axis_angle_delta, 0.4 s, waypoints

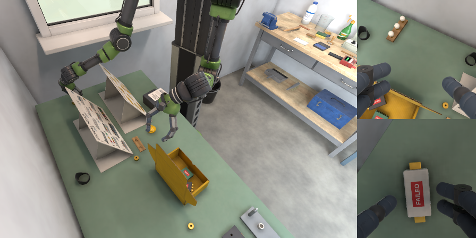R 463 -517 850, -17 -7 -98, -38 93 0, 46, tips 0 -32 146, 12 31 146, -12 31 147. L 568 262 1204, 64 4 -77, 7 -100 0, 60, tips 0 39 145, 12 -38 146, -12 -38 146. Base. Camera 922 547 1829, -56 -32 -76, -57 82 8

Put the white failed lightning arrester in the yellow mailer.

right position: 0.0 0.0 -2.8; rotation: -0.04 -0.57 -0.82 1.0; gripper: 3.8; thumb: 0.0 0.6 -0.1; index: 0.0 -0.4 0.0; middle: 0.0 -0.5 -0.1
left position: -0.1 0.1 0.0; rotation: -0.72 -0.69 -0.05 0.5; gripper: 6.0; thumb: 0.0 0.0 0.0; index: 0.0 0.0 0.0; middle: 0.0 0.0 0.0
base: 0.0 0.0 0.0
